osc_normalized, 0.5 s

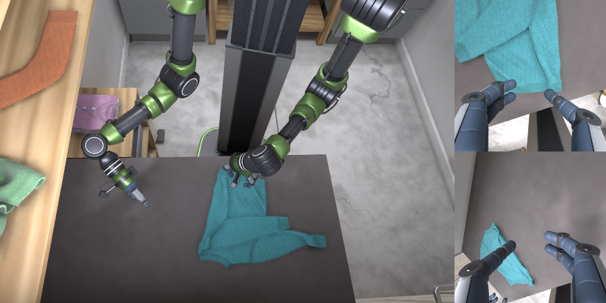R 488 -310 156, 23 36 -90, -51 -75 -43, 45, tips 0 -32 146, 12 31 147, -12 30 146. L 341 11 136, 2 5 -100, -29 -96 -5, 45, tips 0 31 146, 12 -30 147, -12 -31 147. Base. Camera 734 -39 1186, -42 -1 -91, -17 98 7

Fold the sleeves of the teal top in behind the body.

[0.000, 0.000, 0.000, 0.000, 0.000, 0.000, 0.28, 0.000, 0.000, 0.000, 0.000, 0.000, 0.000, 0.000, 0.000, 0.000, 0.297, 0.618, 0.046, -0.050, 0.008, 0.404, 0.29, 0.000, 0.000, 0.000, 0.000, 0.000, 0.000, 0.000, 0.000, 0.000, 0.000, 0.000, 0.000]
